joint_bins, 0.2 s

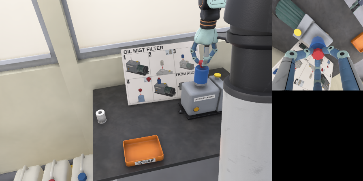R joints 14 22 71 3 76 -109, 527 -123 1009, 0 0 -100, -9 100 0, 28, tips 0 -21 145, 20 11 146, -20 11 146. Torso joints 164. Base. Camera -129 333 1408, 80 -18 -57, -28 -96 -8

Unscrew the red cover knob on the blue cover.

128 128 128 128 128 44 25 128 128 128 128 128 128 128 128 128 128 128 128 128
